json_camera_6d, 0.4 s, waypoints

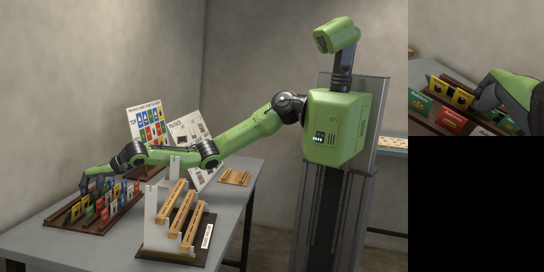R -388 205 1188, -33 94 11, -93 -34 10, 0, tips 15 40 124, 20 54 126, 4 55 125, -13 58 122. Base. Camera 552, 7 -97 -23
{"arm": {"position": [-0.388, 0.205, 1.188], "rotation": [-0.129, 0.065, -0.989, -0.934, -0.343, 0.100], "gripper": 0.000, "thumb": [0.015, 0.040, 0.124], "index": [0.020, 0.054, 0.126], "middle": [0.004, 0.055, 0.125], "ring": [-0.013, 0.058, 0.122]}, "base": [0.000, 0.000, 0.000]}

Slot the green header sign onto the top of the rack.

{"arm": {"position": [-0.388, 0.203, 1.188], "rotation": [-0.130, 0.065, -0.989, -0.934, -0.342, 0.100], "gripper": 0.000, "thumb": [0.017, 0.050, 0.120], "index": [0.020, 0.048, 0.123], "middle": [0.004, 0.050, 0.122], "ring": [-0.013, 0.058, 0.122]}, "base": [0.000, 0.000, 0.000]}
